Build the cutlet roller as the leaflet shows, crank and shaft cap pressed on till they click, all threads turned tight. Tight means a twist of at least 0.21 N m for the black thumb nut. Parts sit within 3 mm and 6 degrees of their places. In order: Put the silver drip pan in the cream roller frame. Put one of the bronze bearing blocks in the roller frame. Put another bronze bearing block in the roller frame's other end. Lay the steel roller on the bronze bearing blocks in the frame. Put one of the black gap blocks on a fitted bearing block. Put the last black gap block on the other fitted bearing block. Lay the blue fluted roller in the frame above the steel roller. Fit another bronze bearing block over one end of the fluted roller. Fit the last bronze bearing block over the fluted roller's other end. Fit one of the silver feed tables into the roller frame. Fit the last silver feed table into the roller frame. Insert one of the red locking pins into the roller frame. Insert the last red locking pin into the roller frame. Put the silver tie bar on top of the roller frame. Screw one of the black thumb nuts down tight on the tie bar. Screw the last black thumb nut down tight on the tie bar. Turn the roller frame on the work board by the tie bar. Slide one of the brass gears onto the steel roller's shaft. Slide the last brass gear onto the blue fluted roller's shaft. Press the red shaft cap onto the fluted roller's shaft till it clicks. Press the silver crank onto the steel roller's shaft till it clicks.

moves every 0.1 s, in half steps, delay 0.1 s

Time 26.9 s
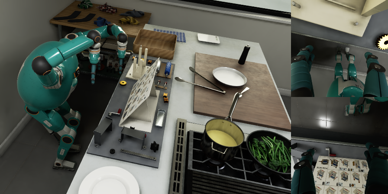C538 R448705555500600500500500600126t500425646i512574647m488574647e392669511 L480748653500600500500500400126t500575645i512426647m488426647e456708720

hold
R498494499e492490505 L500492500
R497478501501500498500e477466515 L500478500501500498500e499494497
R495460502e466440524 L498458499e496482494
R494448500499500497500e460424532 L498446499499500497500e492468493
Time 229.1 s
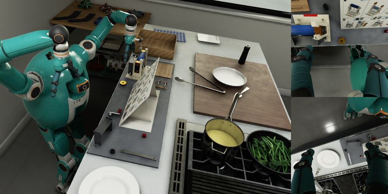C538 R431665471501600500543499590126t500425646i512574647m488574647e362635460 L492702615500600501473501404126t500575645i512425646m488426647e459668679

L480518382498504499500
L478520379497504501500
L477524378e592506395
L478526381499504502500e575496389
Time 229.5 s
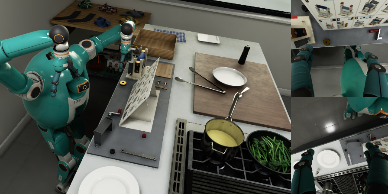C538 R431665471501600500543499590126t500425646i512574647m488574647e362635460 L488706589500600501471501404126t500575645i512425646m488426647e486675661

L478526381e557486391
L478526381498504499500e546486387
L477522383498504499500e537492383
L477526383497504501500e530504379
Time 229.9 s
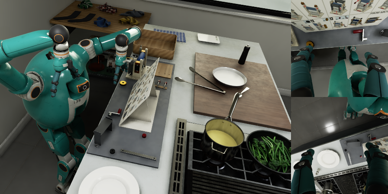C538 R431665471501600500543499590126t500425646i512574647m488574647e362635460 L483711564500600501468501405126t500575645i512425646m488426647e500672636

L480526382
L480526380498504499500
L480524382498504499500
L480524382498504499500
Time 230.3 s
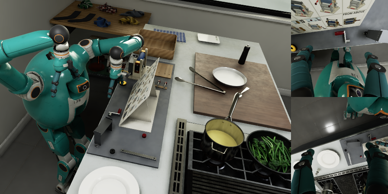C538 R431665471501600500543499590126t500425646i512574647m488574647e362635460 L478716538500600502465501406126t500575645i512425646m488426647e504674608

L480526382
L480526382496504499500
L480526382
L480524386498504499500
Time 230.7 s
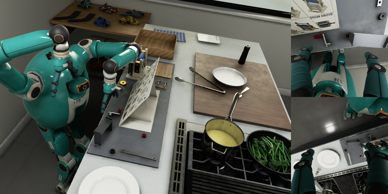C538 R431665471501600500543499590126t500425646i512574647m488574647e362635460 L474722512500600501463501407126t500575645i512425646m488426647e500676583

L481522395
L486520412497502501500
L491514437497502501500
L497510463
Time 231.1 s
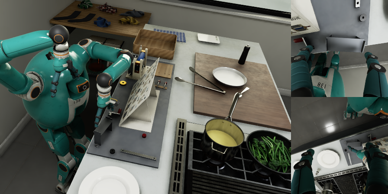C538 R431665471501600501543499590126t500425646i512574647m488574647e362635460 L469727491499600501461501408126t500575645i512425646m488426647e490678563

L500504483
hold
L501500498498500499500
hold
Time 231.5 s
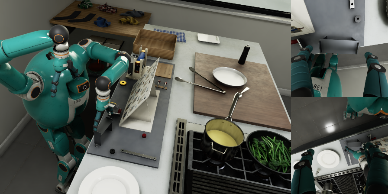C538 R431665471501600501543499590126t500425646i512574647m488574647e362635460 L469727488499600501461500408126t500575645i512425646m488426647e487679559

hold
hold
L504504501
L506512500498502499500
L506522500
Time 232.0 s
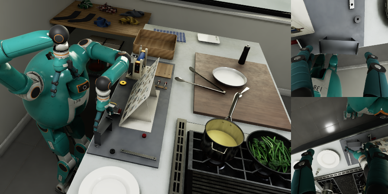C538 R431665471501600501543499590126t500425646i512574647m488574647e362635460 L470728488500600500461500408126t500575645i512425646m488426647e487679559

L506528500499500497500
L504530500
L502528501
L500522500
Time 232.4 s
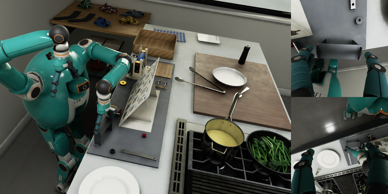C538 R431665471501600501543499590126t500425646i512574647m488574647e362635460 L471734487501600499461500408126t500575645i512425646m488426647e488682560

L500514500
hold
L500502500
hold
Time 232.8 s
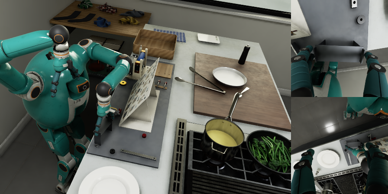C538 R431665471501600501543499590126t500425646i512574647m488574647e362635460 L471737487501600499461500408126t500575645i512426646m488426647e488684560

hold
Lt500495500i500506500m500505500
hold
Lt500495500i500505500m500505500
Lt500496500i500499500m500504500
Lt500501500i500499500m500502500
Lt500493503i500507502m500505502
Lt500485504i500514503m500512503
Lt500477504i500519503m500517504
L500498500
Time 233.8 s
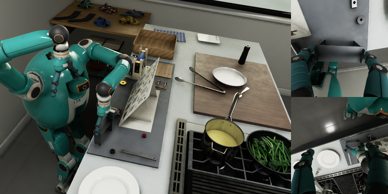C538 R431665471501600501543499590126t500425646i512574647m488574647e362635460 L471737487501600499461499408119t500569646i512432647m488432647e488684560

L500494500m500517503
L501486503
L502476507i500518503
L503466520500502500500
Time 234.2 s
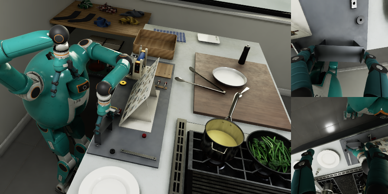C538 R431665471501600501543499590126t500425646i512574647m488574647e362635460 L471735488501600499460500408118t500568646i512433647m488433647e488683560

L504456540500504500500
L508450560502504501500
L511448579502506501500
L513452586502506501500
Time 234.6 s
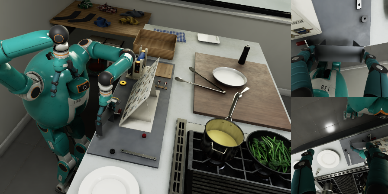C538 R431665471501600501543499590126t500425646i512574647m488574647e362635460 L472725498501600499458500409118t500568646i512433647m488433647e492678567

L511458581501506503500
L507466562501506503500
L506476543
L504488525502502501500
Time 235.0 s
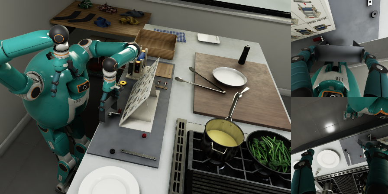C538 R431665471501600501543499590126t500425646i512574647m488574647e362635460 L474717513500600499454499411118t500568646i512433647m488433647e499674581

hold
L499498502502500501500
hold
hold
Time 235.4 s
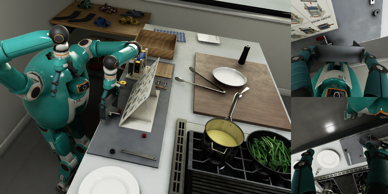C538 R431665471501600501543499590126t500425646i512574647m488574647e362635460 L474716516500600500454500411118t500568646i512433647m488433647e500674584

B500502502
B500507510
L502500501 B499514520
B498522530
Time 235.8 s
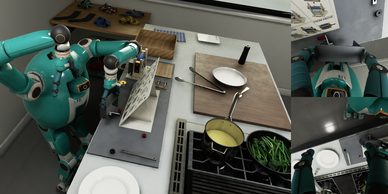C538 R433665473501600501541499591126t500425646i512574647m488574647e363635461 L476716518500600500455500411118t500568646i512433647m488433647e500674586

B497528537
B496531542
B496532544
B496531543
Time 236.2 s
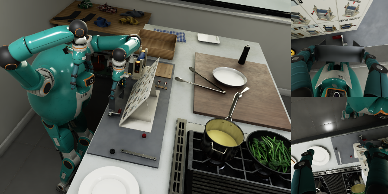C538 R447665490500600501530499595126t500425646i512574647m488574647e378635468 L484716540500600500466500406118t500568646i512433647m488433647e500674607

B497529540
B498524534
B498518525
B499511515
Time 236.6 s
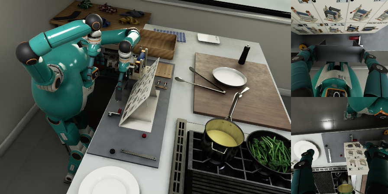C538 R458665508500600500519500598126t500425646i512574647m488574647e393635479 L490716562500600500477500403118t500568646i512433647m488433647e497674632

hold
hold
hold
hold
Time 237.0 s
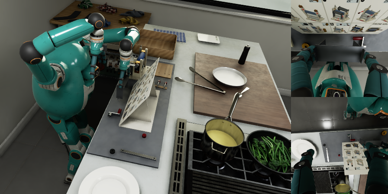C538 R460665510500600501518499598126t500425646i512574647m488574647e396635482 L490716564500600500478500402118t500568646i512433647m488433647e496674637

hold
hold
hold
hold
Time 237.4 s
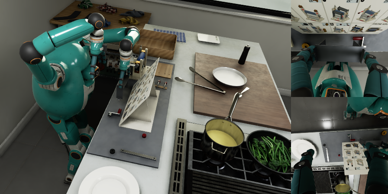C538 R460665511501600501518499598126t500425646i512574647m488574647e396635481 L490716565500600500478500402118t500568646i512433647m488433647e496674637

L500484500
L500466500e491468501
L501444503e482446504
L505428510e476434508
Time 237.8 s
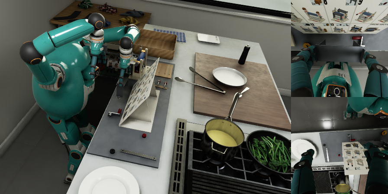C538 R460665511500600501518499598126t500425646i512574647m488574647e396635481 L490711565500600500478500402118t500568646i512433647m488433647e496671637

L512418526e473436522
L523424547e475442540
L533438572e476454564
L541458592e479468580
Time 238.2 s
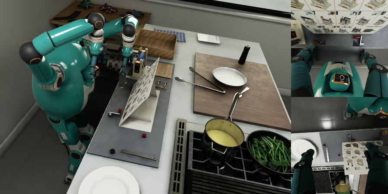C538 R459665510501600501518499598126t500425646i512574647m488574647e396635482 L493695572500600500478500402118t500568646i512433647m488433647e490657642

L547464605e476476587
L547470609e477488585
L549472610e470488583
L550474608503500499500e468492576
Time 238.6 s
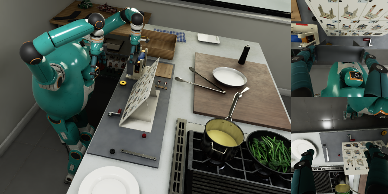C538 R460665511501600501518499598126t500425646i512574647m488574647e396635481 L503688595500600499478499402118t500568646i512433647m488433647e485652661

L549472610e467492567
L551476610e467494560
L549472610e462486550
L549472610e470494542
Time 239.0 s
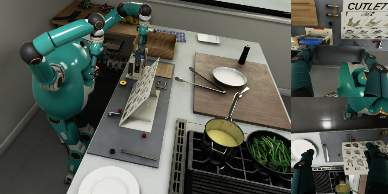C538 R460665510500600501518499598126t500425646i512574647m488574647e396635481 L514682619500600500478500402118t500568646i512433647m488433647e478651676

L549470610e470492534
L550478608e475488523
L545488598e482496519
L537504586e491506520
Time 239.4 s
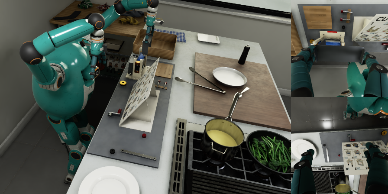C538 R460665511500600501518499598126t500425646i512574647m488574647e396635481 L525677642500600500478500402118t500568646i512433647m488433647e472649684

L528540564e495518526
L519568541t500480503i500519503m500517503
L509596521
L502610507
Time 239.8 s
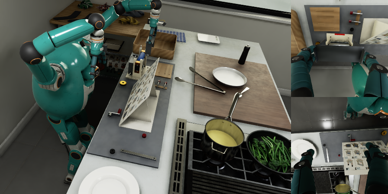C538 R460665510500600501518499598126t500425646i512574647m488574647e396635481 L530688655500600500478500402118t500569646i512433647m488433647e470652689

L497620501
L498620499
L498608499
L498592499
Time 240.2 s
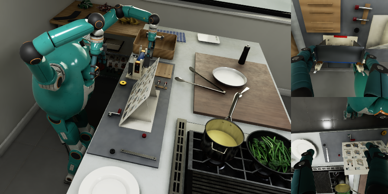C538 R459665511501600501518499598126t500425646i512574647m488574647e396635481 L530713655500600501478501402118t500569646i512433647m488434647e470661696

L500564500
L500538500
L500518500
hold
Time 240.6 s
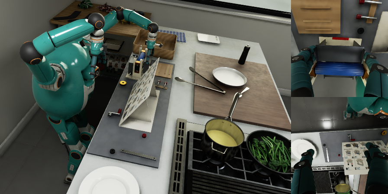C538 R460665511501600501518499598126t500425646i512574647m488574647e396635481 L530726655500600500479501402118t500569646i512433647m488434647e471666699

L500500500
hold
L498500499
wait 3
L500502500499500502500
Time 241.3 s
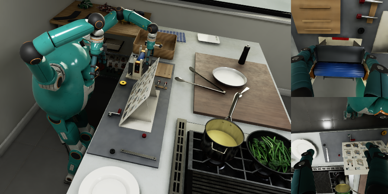C538 R460665510500600501518499598126t500425646i512574647m488574647e396635481 L530726655500600500479500402118t500569646i512433647m488434647e471666699

L498506499499500504500
L496506499499502504500
L496504500499502504500
L497502501
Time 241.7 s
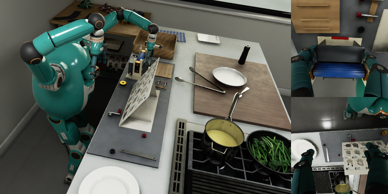C538 R460665510500600501518499598126t500425646i512574647m488574647e396635481 L530727655498600500478499403118t500569646i512433647m488434647e471667699

L498502499
hold
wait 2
L500500500
L500502500499498502500
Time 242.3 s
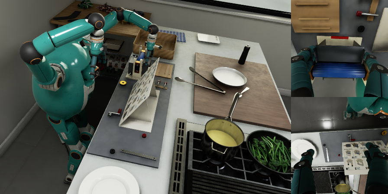C538 R460665510501600501518499598126t500425646i512574647m488574647e396635481 L529728655497600499478499403118t500569646i512433647m488434647e471667699

L500508500
L500510500
L500512500
L500514500
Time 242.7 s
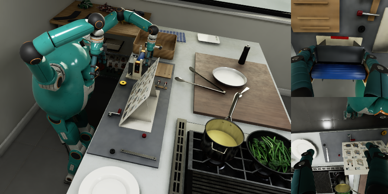C538 R460665510501600501518499598126t500425646i512574647m488574647e396635481 L529729655497600499479498402118t500569646i512434647m488434647e471667699

L500518500498500499500
L499524502
L499524504
L498518506
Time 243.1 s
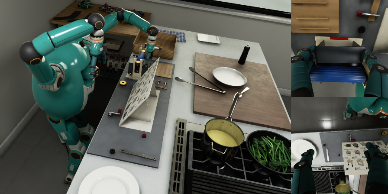C538 R459665510500600501518499598126t500425646i512574647m488574647e396635481 L529732654498600499479499402119t500570645i512434647m488434647e472668699

Li500517503m500514503
hold
hold
L502508507
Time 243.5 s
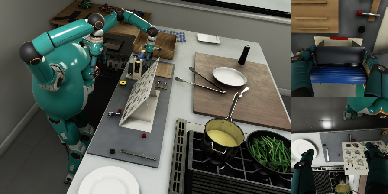C538 R459665510500600501518499598126t500425646i512574647m488574647e396635481 L529732654498600499479499402119t500570645i512434647m488434647e472668699

L502504507
L499498508
L499490508
L500484506
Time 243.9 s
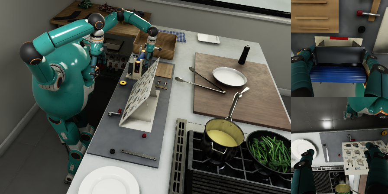C538 R460665510500600501518499598126t500425646i512574647m488574647e396635481 L529731654497600499479498402119t500570645i512434647m488434647e472668699

L501480503
L501484503
L500490500
hold
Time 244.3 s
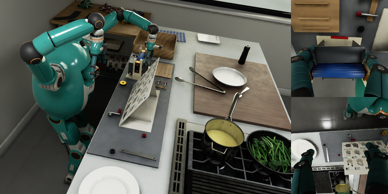C538 R459665511501600501518499598126t500425646i512574647m488574647e396635481 L529728655497600498479498402119t500570645i512434647m488434647e471667699

hold
hold
L500498500
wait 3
L502502501497500501500
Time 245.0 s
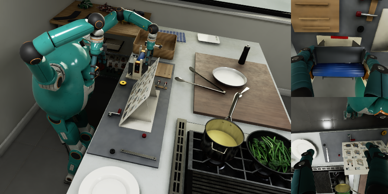C538 R460665510501600501518499598126t500425646i512574647m488574647e396635481 L529727655497600498479498402119t500570645i512434647m488434647e471667699

L502506501495502502500
L501506503495502502500
L499506502496500500500e495496502
L499504502496500500500
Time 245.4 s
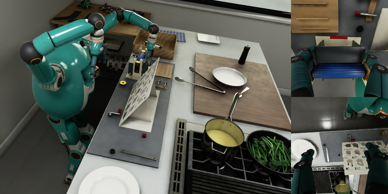C538 R460665511501600501518499598126t500425646i512574647m488574647e396635481 L530728655496600495478495403119t500570645i512434647m488434647e471668699

hold
Lt500477505m500514503
hold
hold
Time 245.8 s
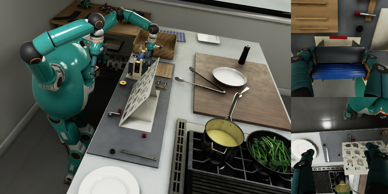C538 R460665510500600501518499598126t500425646i512574647m488574647e396635481 L529729655496600494478493403119t500569646i512433647m488433647e470667700

hold
L498502499t500478504i500519504
L498504499
L498506499
L498510499
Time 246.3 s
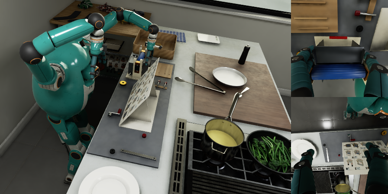C538 R460665510501600501518499598126t500425646i512574647m488574647e396635481 L529729655496600494478493403119t500569646i512433647m488433647e470667700

L500512500
L499514502
L500518500500500500500
L499524502
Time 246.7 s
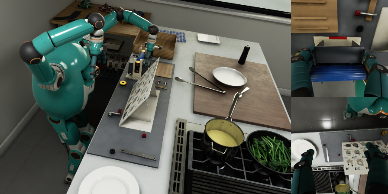C538 R459665510501600501518499598126t500425646i512574647m488574647e396635481 L529731655497600493478493403119t500569646i512433647m488433647e470668700

L499526502
L499524502i500518503m500517503
hold
hold
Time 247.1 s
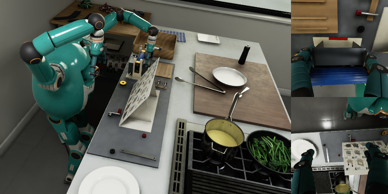C538 R460665510500600501518499598126t500425646i512574647m488574647e396635481 L529733655497600494478493403119t500569646i512432647m488432647e470669700

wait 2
L499510502
L499506504
L499498502
L499490502
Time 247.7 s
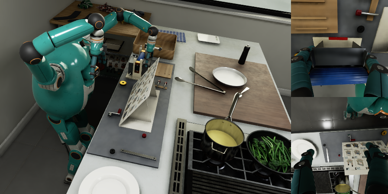C538 R460665510500600501518499598126t500425646i512574647m488574647e396635481 L529733655497600494478493403120t500569646i512432646m488432647e470669700

L499482502
L498478499
L498484499
L500492500
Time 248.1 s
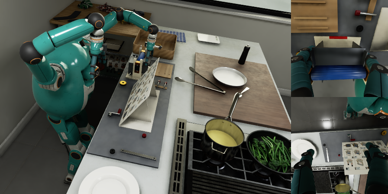C538 R459665511501600501518499598126t500425646i512574647m488574647e396635481 L529729655496600493478493403120t500568646i512432646m488432647e470668700

hold
hold
L500498500
hold
hold
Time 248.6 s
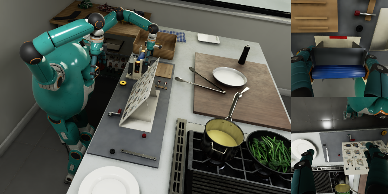C538 R460665511501600501518499598126t500425646i512574647m488574647e396635481 L529728655496600494478493403120t500568646i512432646m488432647e470668700

hold
L501506498500500496500
L499512497497500490500
L496514499497500490500
